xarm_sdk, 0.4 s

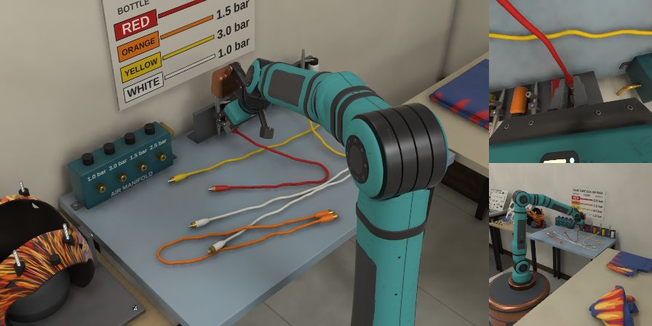R 722 -219 61, 56 2 -83, -3 100 0, 13. Camera -301 602 992, 60 -50 -62, -65 -76 -1
arm.set_servo_cartesian([721.5, -218.6, 60.5, 179.9, 33.9, -178.5])
arm.set_gripper_position(100)

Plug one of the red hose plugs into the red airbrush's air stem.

arm.set_servo_cartesian([726.6, -218.1, 59.9, 180.0, 34.4, -178.4])
arm.set_gripper_position(0)
